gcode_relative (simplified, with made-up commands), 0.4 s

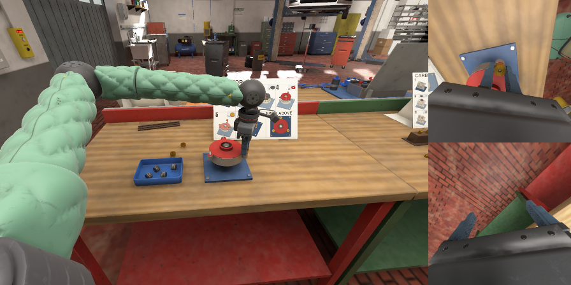R 660 -560 223, 0 0 -100, 0 100 0, 110. L 691 243 107, 0 1 -100, -98 -19 0, 24. Head 31 32. Camera 138 44 504, 72 43 -54, 51 -86 0

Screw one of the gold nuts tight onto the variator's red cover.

T2 G91 G1 X-0.1 Y-0.3 Z-0.2 A-0.3 B0.5 C-46.7 S0.3
